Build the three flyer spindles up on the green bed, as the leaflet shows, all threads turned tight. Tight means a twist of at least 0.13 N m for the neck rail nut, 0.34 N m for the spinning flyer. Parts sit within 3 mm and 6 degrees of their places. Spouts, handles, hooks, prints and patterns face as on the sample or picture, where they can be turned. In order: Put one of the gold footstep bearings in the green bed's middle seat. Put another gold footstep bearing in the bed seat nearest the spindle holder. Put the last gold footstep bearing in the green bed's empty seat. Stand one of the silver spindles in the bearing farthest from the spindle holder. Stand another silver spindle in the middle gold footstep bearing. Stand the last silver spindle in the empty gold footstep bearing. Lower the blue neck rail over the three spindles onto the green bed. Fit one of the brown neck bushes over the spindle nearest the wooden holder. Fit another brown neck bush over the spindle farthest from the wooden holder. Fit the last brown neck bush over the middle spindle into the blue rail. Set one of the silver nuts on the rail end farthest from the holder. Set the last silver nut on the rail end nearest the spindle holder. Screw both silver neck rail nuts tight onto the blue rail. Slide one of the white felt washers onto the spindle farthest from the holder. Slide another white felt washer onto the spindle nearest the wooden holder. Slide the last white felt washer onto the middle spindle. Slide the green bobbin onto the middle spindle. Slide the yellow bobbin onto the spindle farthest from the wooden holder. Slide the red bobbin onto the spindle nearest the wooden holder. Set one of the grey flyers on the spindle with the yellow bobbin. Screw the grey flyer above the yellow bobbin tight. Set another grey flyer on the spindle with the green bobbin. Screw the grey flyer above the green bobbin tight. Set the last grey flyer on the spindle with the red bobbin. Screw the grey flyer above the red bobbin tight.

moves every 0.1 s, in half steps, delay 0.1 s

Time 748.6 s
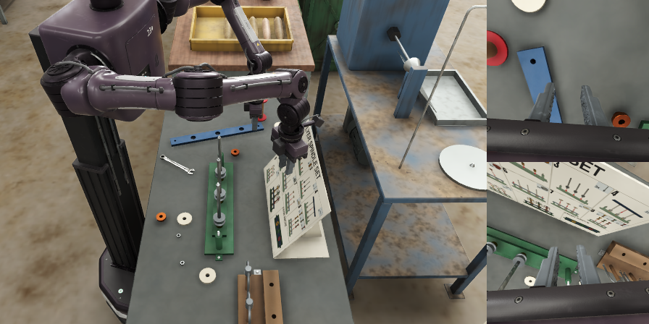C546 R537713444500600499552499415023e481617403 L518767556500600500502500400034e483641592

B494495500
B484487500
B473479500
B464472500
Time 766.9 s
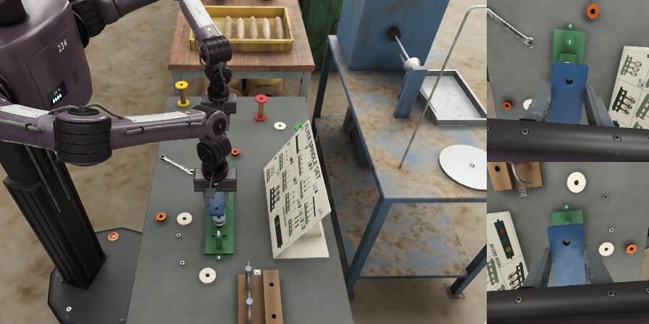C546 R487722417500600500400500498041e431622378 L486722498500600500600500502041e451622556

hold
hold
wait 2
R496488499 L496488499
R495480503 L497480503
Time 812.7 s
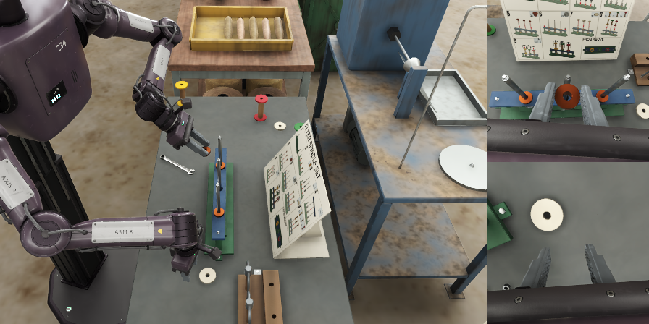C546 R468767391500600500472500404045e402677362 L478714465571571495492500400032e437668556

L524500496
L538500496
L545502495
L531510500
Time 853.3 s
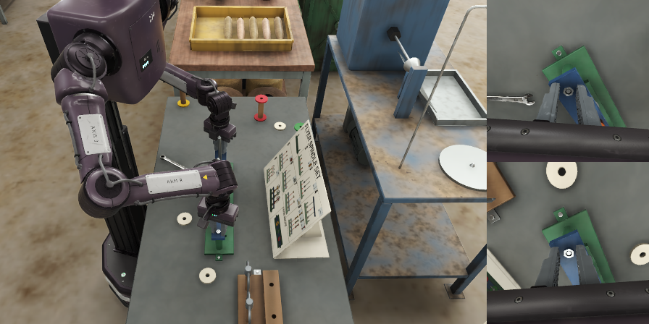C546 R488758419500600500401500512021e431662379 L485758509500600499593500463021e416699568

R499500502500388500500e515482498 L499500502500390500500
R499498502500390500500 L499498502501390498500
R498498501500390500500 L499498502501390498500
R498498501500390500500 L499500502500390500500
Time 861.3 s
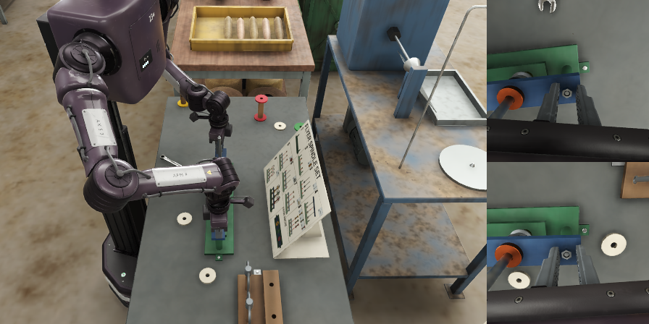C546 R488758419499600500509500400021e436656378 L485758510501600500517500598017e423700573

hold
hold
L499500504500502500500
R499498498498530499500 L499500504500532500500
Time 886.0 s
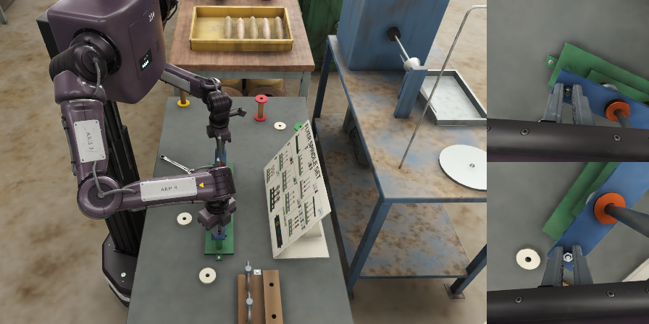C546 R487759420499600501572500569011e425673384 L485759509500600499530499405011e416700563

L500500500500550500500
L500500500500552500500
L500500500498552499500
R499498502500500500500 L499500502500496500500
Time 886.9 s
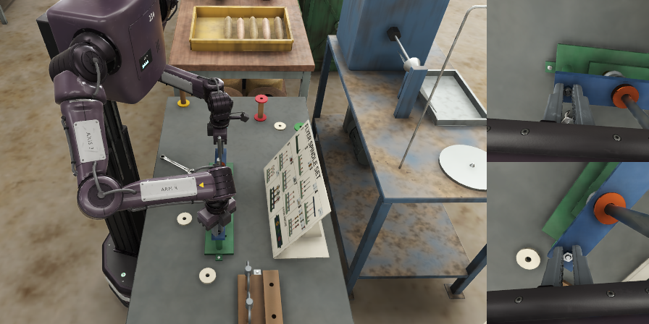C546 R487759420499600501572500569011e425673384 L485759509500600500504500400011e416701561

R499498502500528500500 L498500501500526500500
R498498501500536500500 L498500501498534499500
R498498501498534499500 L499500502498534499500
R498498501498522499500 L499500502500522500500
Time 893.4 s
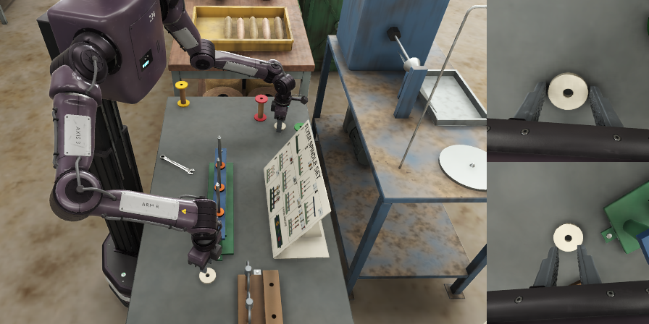C546 R480767395499600501543500590024e417662376 L546782573500600500478500403053e466696573

L498500499500500500497
hold
L498500499500500500497
hold
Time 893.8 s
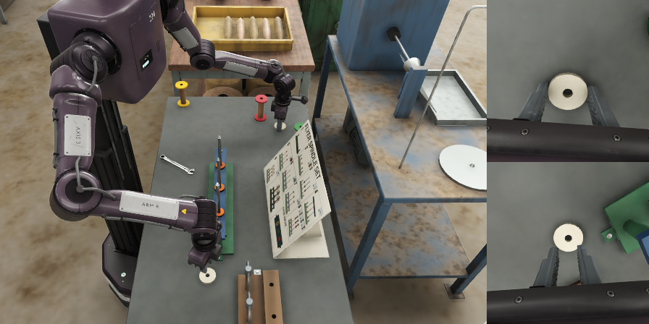C546 R480767395499600501543500590024e417662376 L546782573500600500478500403050e466696573

hold
L498500499500500500496
L498500499500500500509
hold
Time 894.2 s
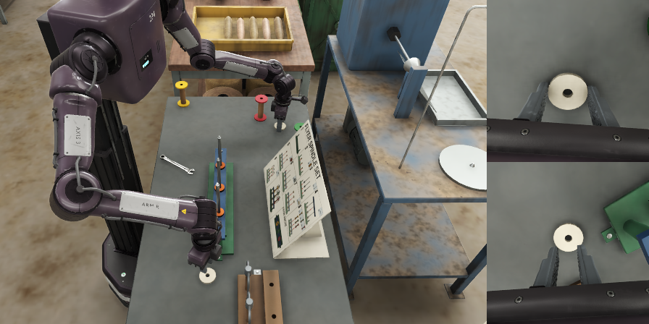C546 R480767395499600501543500590024e417662376 L546782573500600500478500403050e466696573

hold
hold
hold
hold
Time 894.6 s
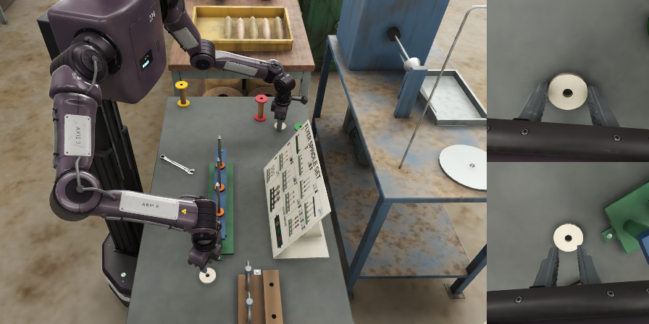C546 R480767395499600501543500590024e417662376 L546782573500600500478500403050e466696573

hold
Le508494508
Le517486521
Le522480526
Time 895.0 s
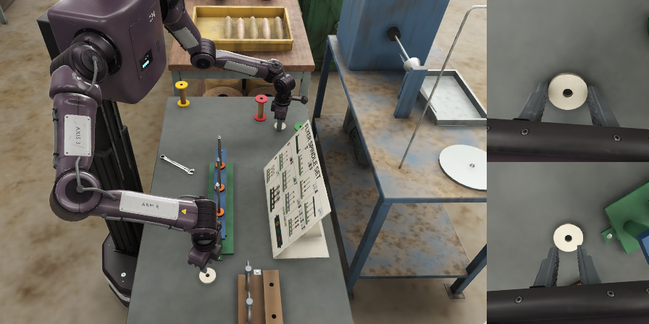C546 R480767395499600501543500590024e417662376 L546782573500600500478500403050e468694575

Le524478527
Le523476524
Le523476523
Le524474521
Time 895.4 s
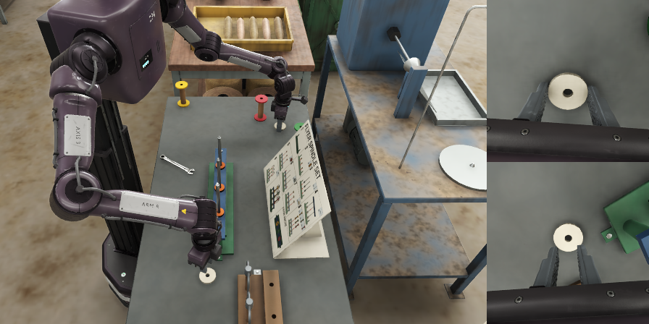C546 R480767395499600501543500590024e417662376 L546782573500600500478500403050e472690581

Le524474521
Le524474519
Le523476514
Le524476510
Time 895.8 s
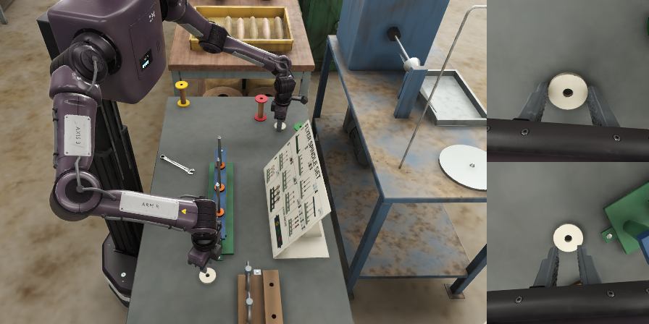C546 R480767395499600501543500590024e417662376 L546782573500600500478500403050e477684586

Le524474510
Le522474510
Le523476508
Le521476506
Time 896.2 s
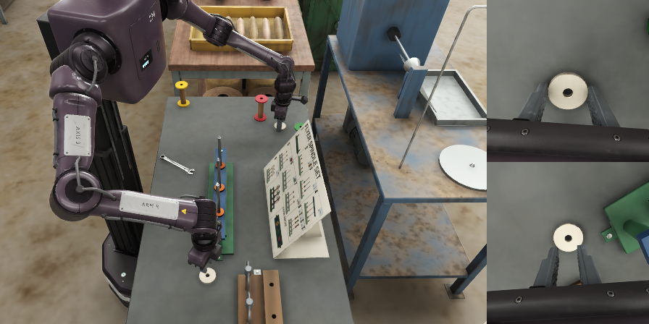C546 R480767395499600501543500590024e417662376 L546782573500600500478500402050e481679589

Le522476504
Le522476502
Le523476500
Le521476499
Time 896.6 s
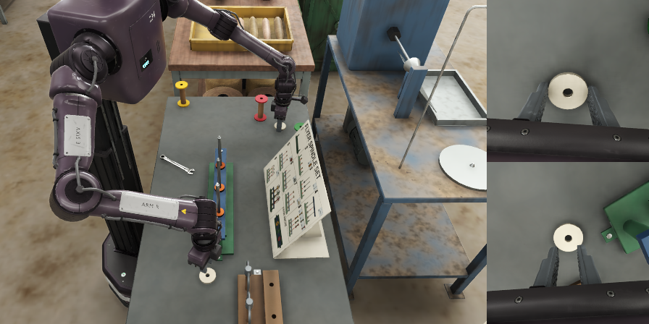C546 R480767395499600501543500590024e417662376 L546782573500600500478500402050e485673591

Le521476497
Le522474495
Le520478495
Le520478493
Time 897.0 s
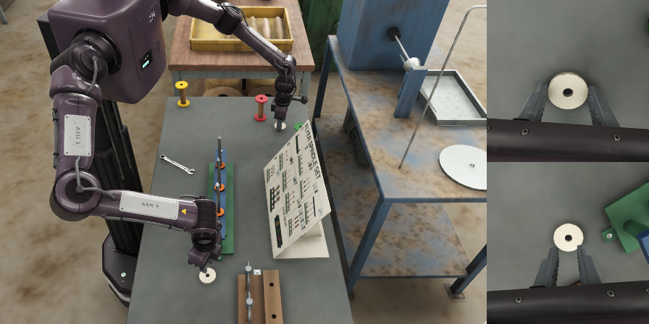C546 R480767395499600501543500590024e417662376 L546782573500600500478500403050e490668591

Le521478491
Le519478490
Le519480490
Le520478489
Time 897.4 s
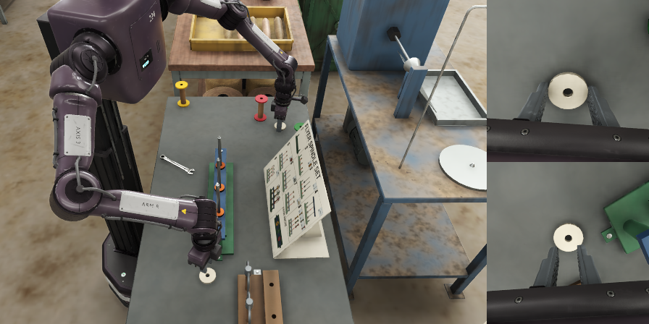C546 R480767395499600501543500590024e417662376 L546782573500600500478500402050e493663590

L498494499
L498488499
L496476501
L492462498500500500497
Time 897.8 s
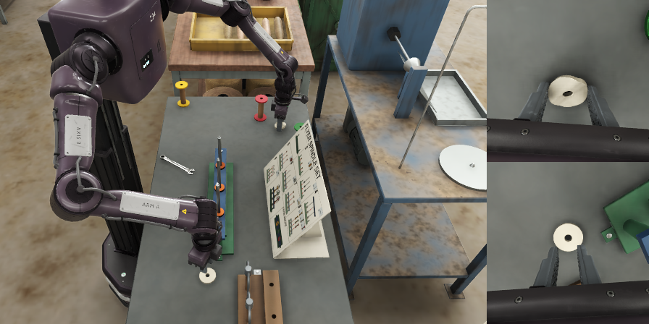C546 R480767395499600501543500590024e417662376 L546780572500600500478500403049e494659592

L474450487500502500496
L453440473500504500509
L435436462500504500500
L427438456500506500500
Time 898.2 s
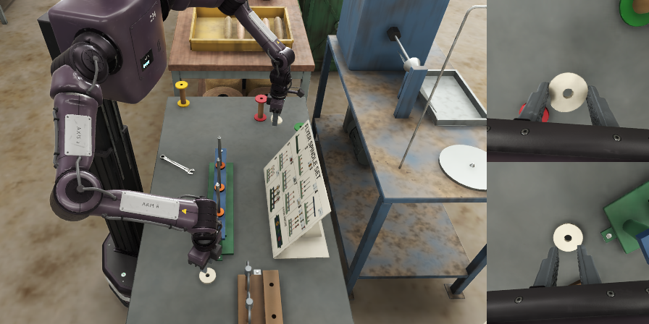C546 R480767395499600501543500590024e417662376 L537768567500600500475500403048e490651602

L422438451500506500500e479466532
L445458465499504502500
L479484486
hold
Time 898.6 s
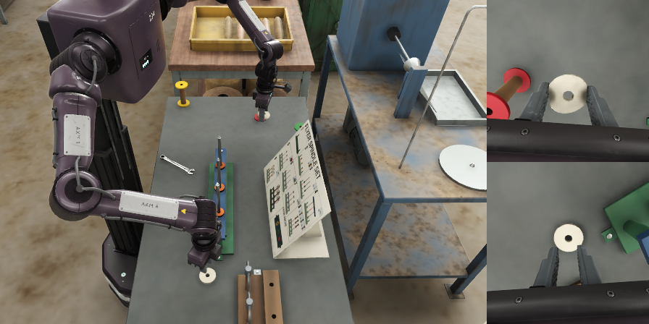C546 R479767395499600501543500590024e417662376 L526759561500600501473500404048e486647607

hold
hold
hold
L486492492
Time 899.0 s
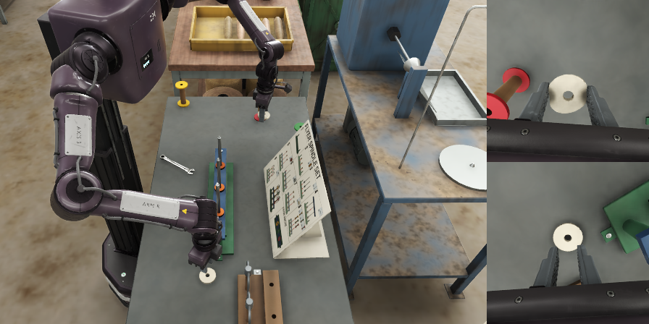C546 R480767395499600501543500590024e417662376 L526759561499600500473500404048e486647606

L471486484500502500500
L455476474500504500500
L439470465500504500500
L429464457500506500500
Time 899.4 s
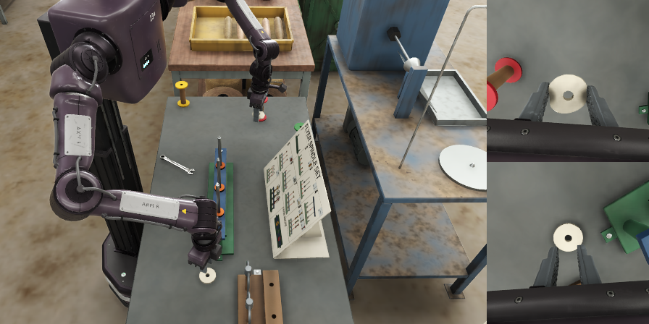C546 R480767395499600501543500590024e417662376 L517754555500600500470500405048e484645609

L422460449500506500500
L421458444500506500500
L424458443500506500500
L429458438500506500500
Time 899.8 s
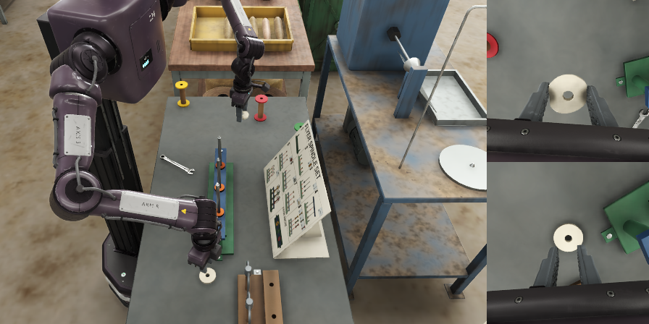C546 R480767395499600501543500590024e417662376 L500745543500600500466500406048e484645609

L435458433500506500500
L443458425500506500500e556512444
L451458419500506500500e573500420
L459456413500506500500e584480400
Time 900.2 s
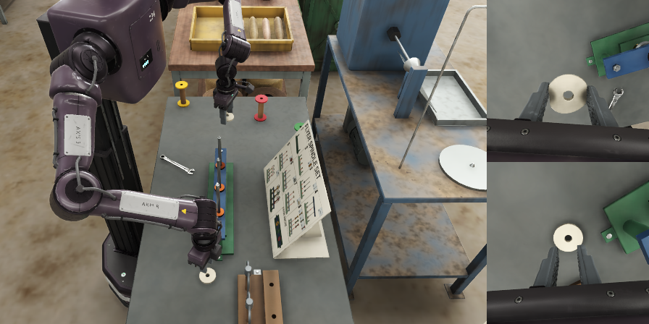C546 R480767395499600501543500590024e417662376 L488736527501600500461500408048e495647597

L465458412499506502500e581460387
L469458411499506502500e571448378
L471458412500506500500e558440374
L474462419500506500500e538434378
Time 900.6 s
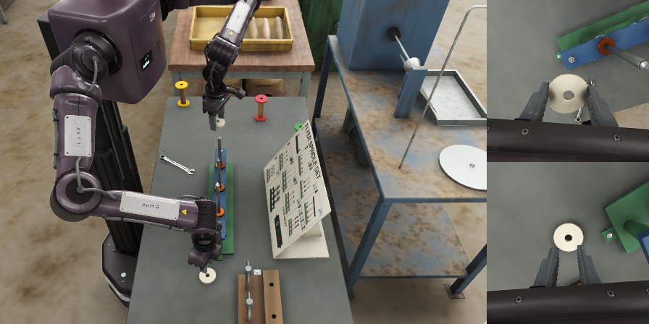C546 R480767395499600501543500590024e417662376 L481727507500600500457500410048e511636570

L479468428500504500500e523440396
L485476446500504500500e507450425
Re504504501 L488482466e502458451
L493490486e501476480
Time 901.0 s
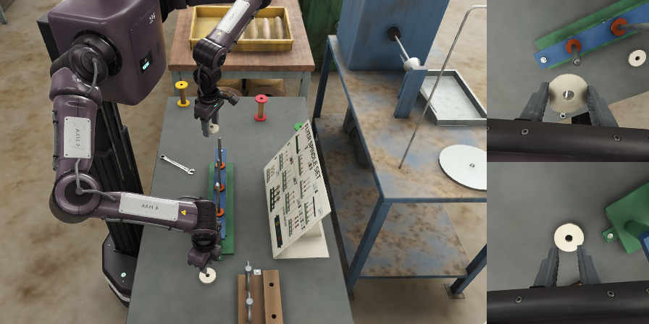C546 R479767395499600501543500590024e417663375 L478721495501600501454501411048e513625552

L499496498
hold
hold
hold
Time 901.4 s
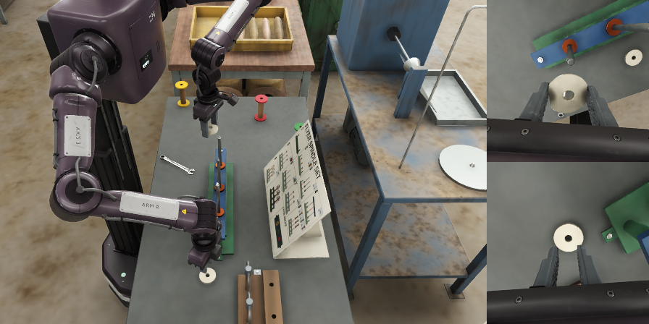C546 R480767395499600501543500590024e417662376 L478721494500600500454500411048e513624551

hold
hold
L499500504
hold
hold
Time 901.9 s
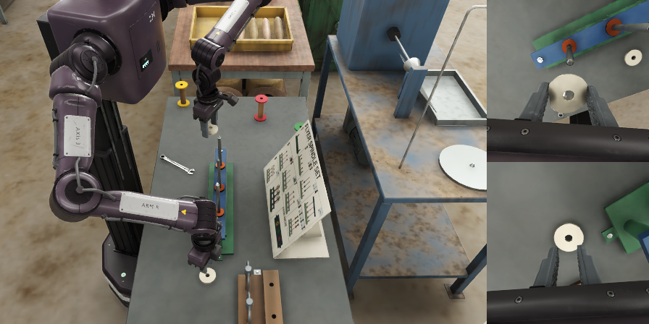C546 R480767395499600501543500590024e417662376 L478721494500600500454500411048e513624551

hold
L511494497
L523492491499500502500
L532494488
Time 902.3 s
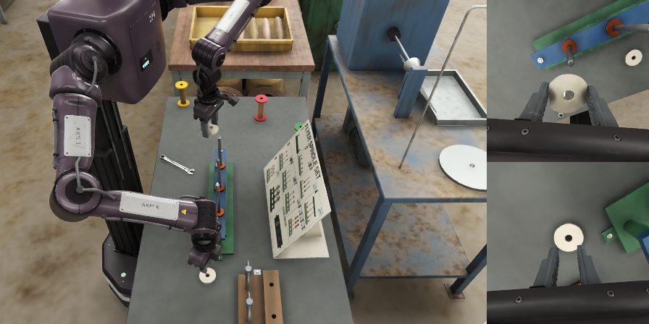C546 R480767395499600501543500590024e417662376 L480720493500600500454500411048e513623552

L533498486
L521510491
L507520498
L499524502
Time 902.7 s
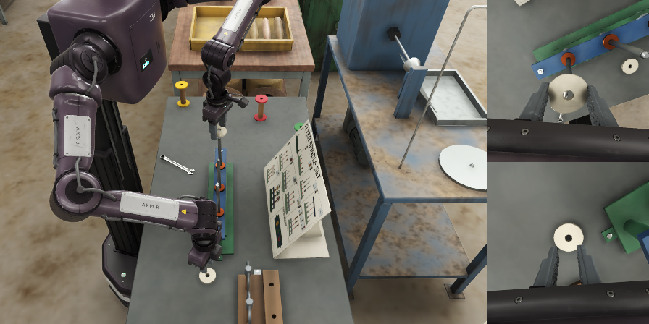C546 R480767395499600501543500590024e417662376 L485722491499600500454500411048e513624552

L497524503
L497524503
L499524504499500498500
L499522502496500493500
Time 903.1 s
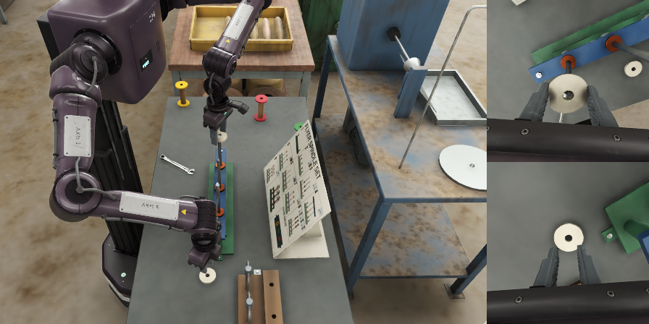C546 R480767395499600501543500590024e417662376 L485727491500600500454500411048e514628551

L499518502491500485500
L498520501488500476500
L497526503485500469500
L499528502484500467500e498522475
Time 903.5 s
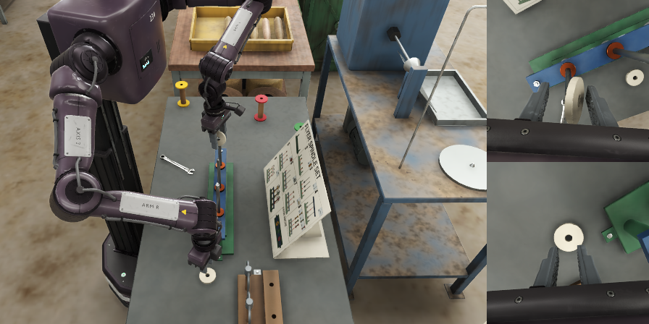C546 R480767395499600501543500590024e417662376 L485732491513599493454500411048e514631549

L499528502482500466500e498522468
L499528502484500467500e497534464
L499526502485500469500e493540463
L500526500488500476500
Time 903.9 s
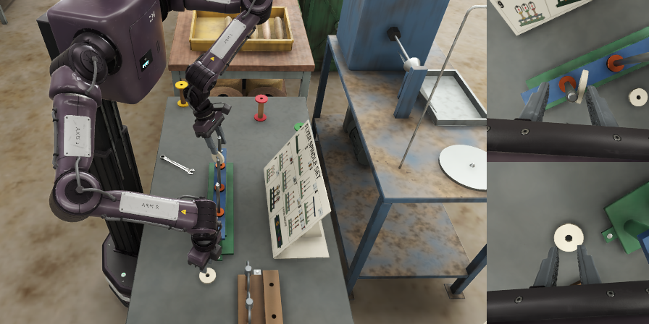C546 R480767394499600501543500590024e417662376 L486739491537591481454500411048e512638541

L499528502490500483500
L499544504
L499558504
L499556502e494518490
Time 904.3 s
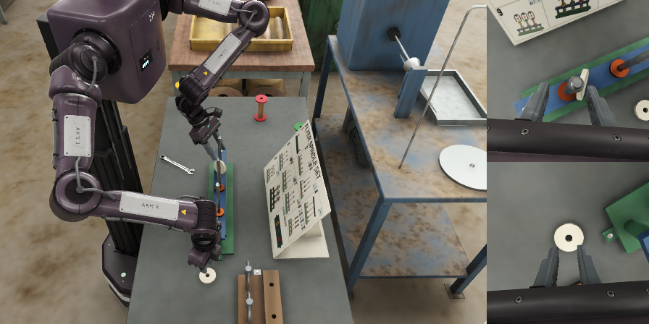C546 R480767394499600501543500590024e417662376 L486746491546586476454500411048e511644538

L498542499e496520501
L498528501e497514503
L499518504
L498510506
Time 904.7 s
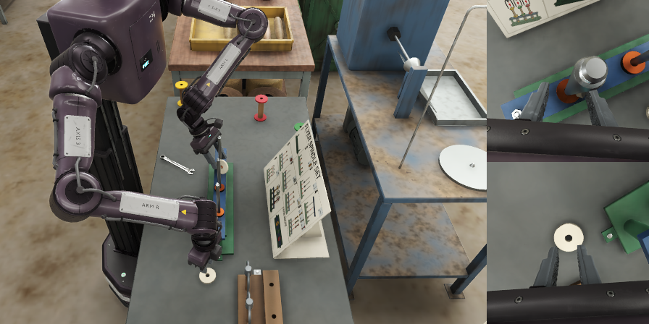C546 R480767395499600501543500590024e417662376 L486756490546586476454499411048e510648537

L498506506
hold
L501504504
L501504504502500501497
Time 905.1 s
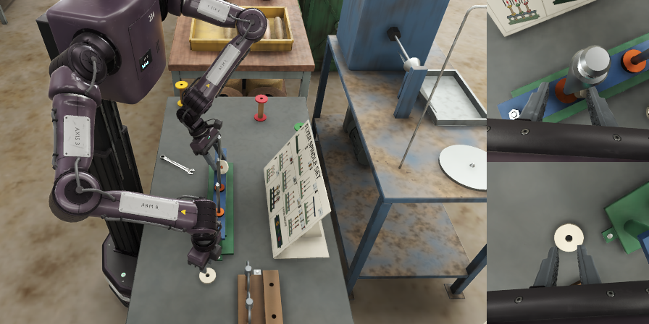C546 R479767395499600501543500590024e417662376 L485757490546585475454499411048e510648537

L501504504502500501496
hold
hold
hold
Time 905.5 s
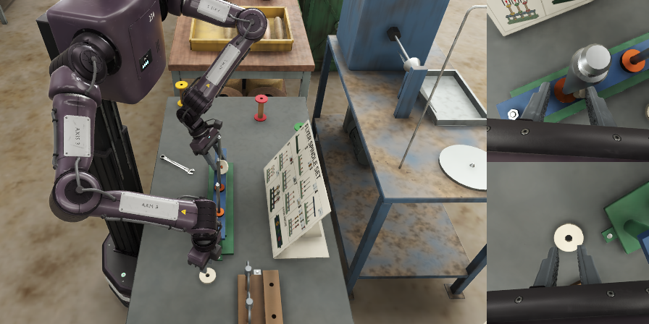C546 R479767394499600501543500590024e417662376 L485757490546585475454498411044e510648537

hold
L502502507504500499497e500512515
Le500512515
L504500509502500501497
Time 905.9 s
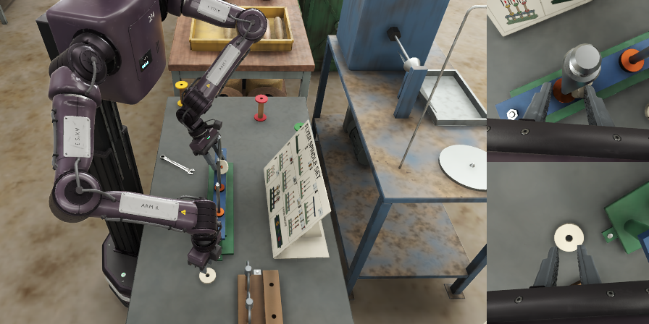C546 R479767394499600501543500590024e417662376 L485757490546586475454499411042e510649539

L502498509
hold
L504498509502498499497
L504498509
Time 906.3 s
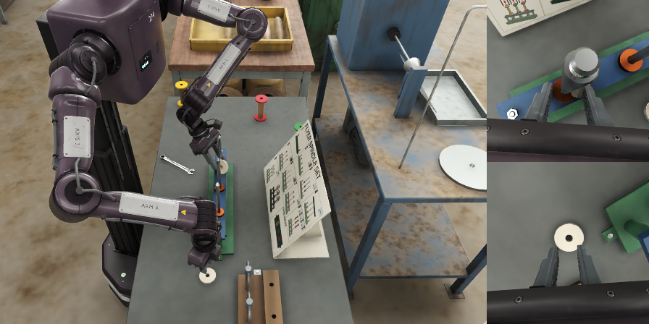C546 R479767394499600501543500590024e417662376 L485756490545586475454498411037e510648539

L504498509502500499497
L504498507
L505500505502498499497
L505498503
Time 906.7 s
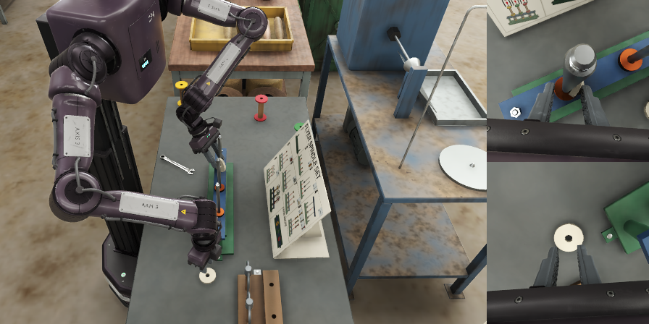C546 R480767395499600501543500590024e418662376 L485755490545586475454499411032e510649540

L503498503502500499497
L503498503
L501496502
L501496502500498500497
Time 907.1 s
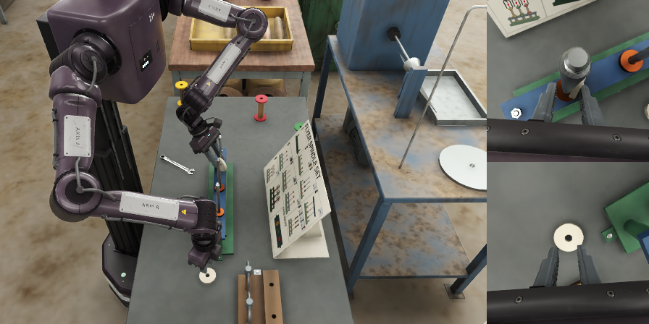C546 R480767395499600501543500590024e417662376 L485755490546586476454500411029e510649540

L499496502
L498494501500500500497
hold
L497496503500500500497
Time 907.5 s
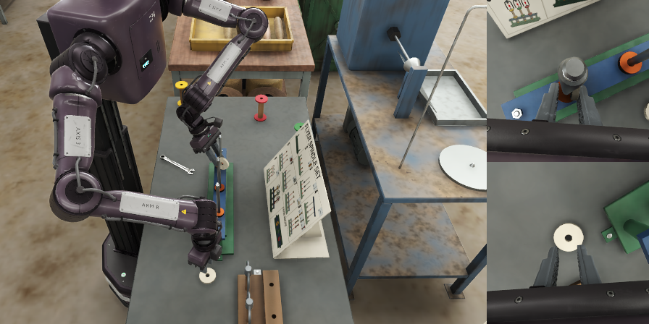C546 R480767395499600501543500590024e417662376 L485754490545586476454500411023e510649541

L497496503
L499494504
hold
hold
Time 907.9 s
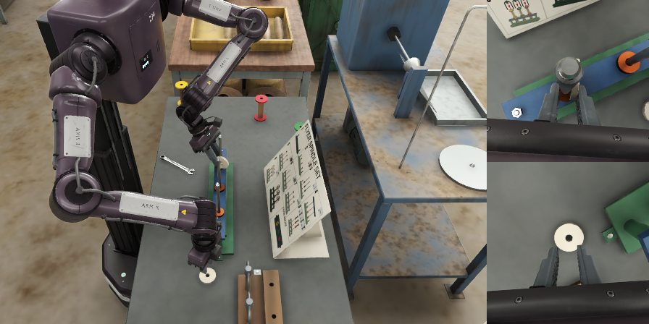C546 R479767394499600501543500590024e417662376 L485753490545586476454500411020e510649541

hold
L499498504
L497498505
L494500507
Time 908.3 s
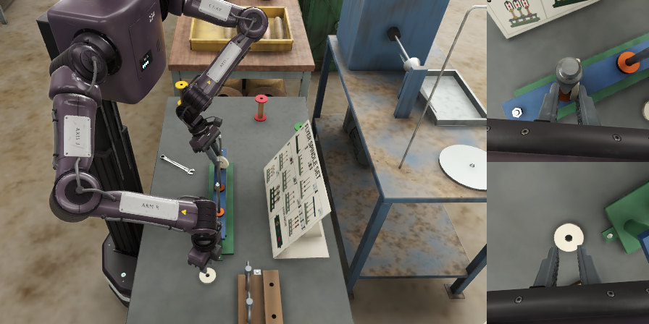C546 R480767394499600501543500590024e417662376 L485753490545586476454500411020e510649541

L494500507
L494500507
L494500507
hold
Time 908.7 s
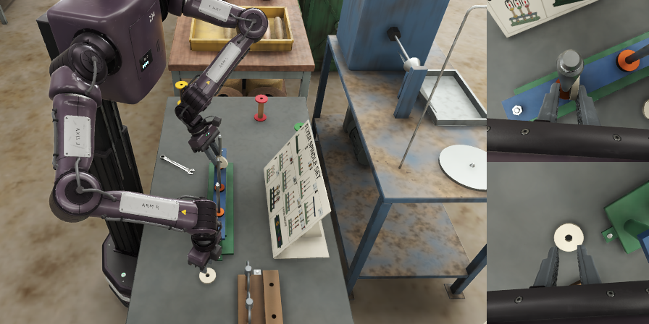C546 R480767395499600501543500590024e417662376 L484753490545586476454500411020e510650541

hold
hold
L498498506500500500497
hold
hold
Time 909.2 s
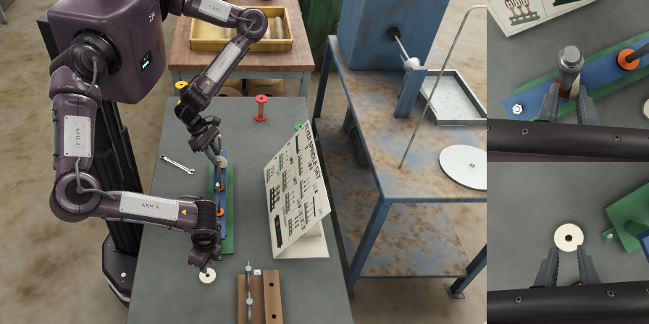C546 R480767394499600501543500590024e417662376 L484753490545586476454499411020e510650541

hold
L498500506
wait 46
L496500507
hold
L494500509
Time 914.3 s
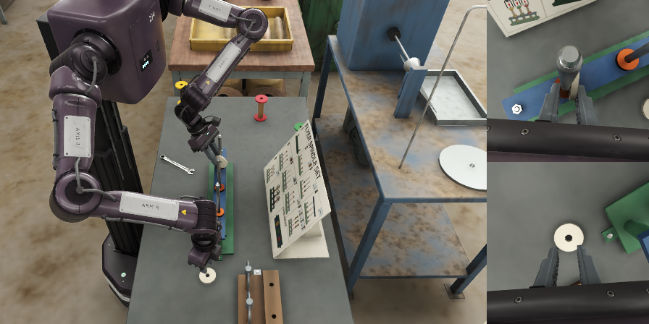C546 R480767394499600501543500590024e417662376 L484753490546586476454499411019e510650541

L491500510
L491500510
L489500512
L489500512
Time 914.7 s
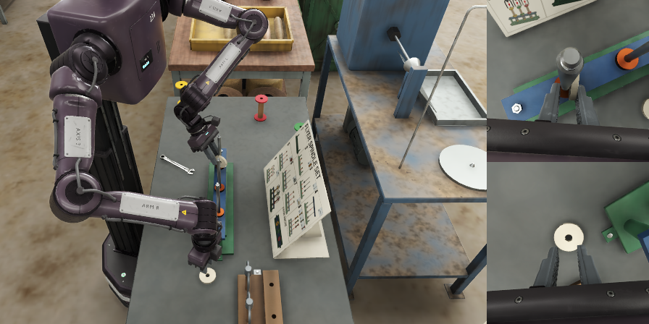C546 R480767394499600501543500590024e417662376 L484753490546585475454499411019e510651541

L489500512
hold
hold
hold
